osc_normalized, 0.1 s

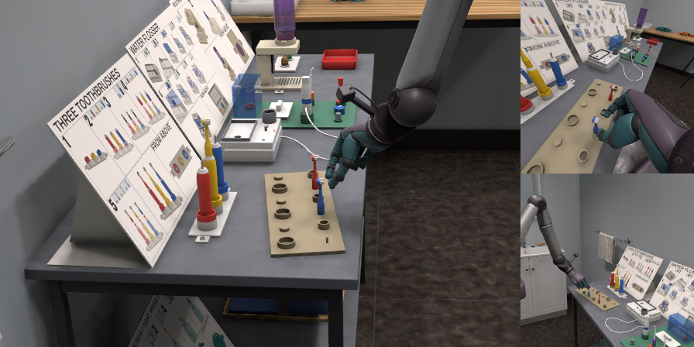R 515 -96 83, 50 -2 -87, -5 -100 0, 13, tips 16 27 125, 15 67 125, 7 43 74, -10 40 66, -21 40 59. Base. Camera 817 1308 718, -11 -91 -40, -99 14 -5

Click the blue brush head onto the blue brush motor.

[0.015, -0.003, -0.027, 0.000, 0.000, 0.000, 0.74, 0.000, 0.000, 0.000, 0.000, 0.000, 0.000, 0.000, 0.000, 0.000, 0.000, 0.000, 0.000, 0.000, 0.000, 0.000, 0.000, 0.000, 0.000]
